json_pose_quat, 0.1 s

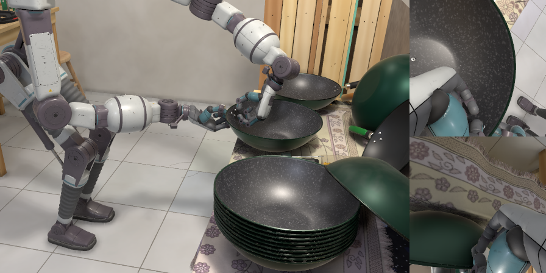R 669 81 638, 87 0 50, 46 40 -79, 0, tips 25 47 133, 27 69 135, 9 55 81. L 699 70 646, -89 17 -43, -33 41 85, 2, tips 24 -42 133, 27 -75 135, 9 -54 93. Base. Camera 923 -1478 1347, -20 87 -46, 97 23 2
{"right": {"position": [0.669, 0.081, 0.638], "rotation": [0.724, -0.273, 0.419, -0.474], "gripper": 0.000, "thumb": [0.025, 0.047, 0.133], "index": [0.027, 0.069, 0.135], "middle": [0.009, 0.055, 0.081]}, "left": {"position": [0.699, 0.070, 0.646], "rotation": [0.407, 0.415, -0.736, -0.348], "gripper": 0.002, "thumb": [0.024, -0.042, 0.133], "index": [0.027, -0.075, 0.135], "middle": [0.009, -0.054, 0.093]}, "base": [0.000, 0.000, 0.000]}

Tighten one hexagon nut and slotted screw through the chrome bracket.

{"right": {"rotation": [0.724, -0.273, 0.419, -0.475], "thumb": [0.025, 0.048, 0.132], "index": [0.027, 0.067, 0.134], "middle": [0.009, 0.055, 0.082]}, "left": {"rotation": [0.407, 0.415, -0.736, -0.347], "index": [0.027, -0.075, 0.136]}}
